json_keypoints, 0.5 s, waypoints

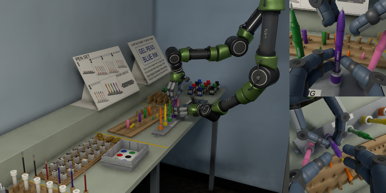R 541 75 989, 8 22 -97, 30 92 24, 17, tips 0 -18 146, 12 17 147, -12 16 146. L 529 79 924, 98 -1 -17, -1 -100 0, 7, tips 0 12 146, 12 -12 146, -12 -12 147. Base. Camera -95 1711 1545, 42 -85 -30, -90 -44 0
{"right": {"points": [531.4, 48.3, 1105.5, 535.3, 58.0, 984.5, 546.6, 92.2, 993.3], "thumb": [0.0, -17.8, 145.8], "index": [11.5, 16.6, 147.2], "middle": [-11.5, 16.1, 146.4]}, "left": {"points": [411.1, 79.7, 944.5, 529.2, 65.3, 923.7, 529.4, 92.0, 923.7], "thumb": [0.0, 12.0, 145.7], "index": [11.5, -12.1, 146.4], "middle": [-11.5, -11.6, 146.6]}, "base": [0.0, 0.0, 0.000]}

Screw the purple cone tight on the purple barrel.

{"right": {"points": [540.0, 84.3, 1110.0, 553.4, 72.7, 989.9, 523.9, 95.4, 990.1], "thumb": [0.0, -17.0, 145.8], "index": [11.5, 16.3, 147.2], "middle": [-11.5, 16.2, 146.4]}, "left": {"points": [410.9, 80.2, 944.4, 529.0, 69.1, 923.8, 529.1, 89.1, 923.7], "thumb": [0.0, 7.8, 144.0], "index": [11.5, -8.6, 145.8], "middle": [-11.5, -8.2, 145.2]}, "base": [0.0, -0.5, 0.000]}
